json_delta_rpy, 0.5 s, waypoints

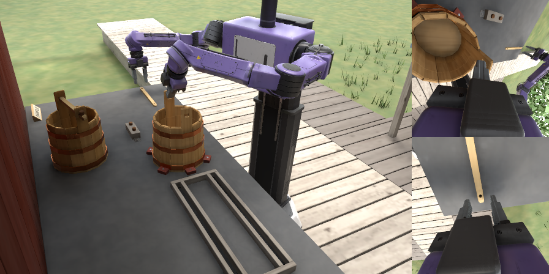R 214 -638 851, 7 20 -98, 93 -36 0, 45. L 494 -88 1045, -19 -48 -85, -31 -80 52, 0. Base. Camera 1280 807 1595, -63 -58 -52, -68 73 1

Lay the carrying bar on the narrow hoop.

{"right": {"position": {"x": 0.0, "y": -0.7, "z": -11.9}, "rotation": {"roll": -0.4, "pitch": 0.1, "yaw": -0.1}}, "left": {"position": {"x": -4.4, "y": -0.8, "z": -0.1}, "rotation": {"roll": 0.0, "pitch": 0.1, "yaw": -0.1}}}
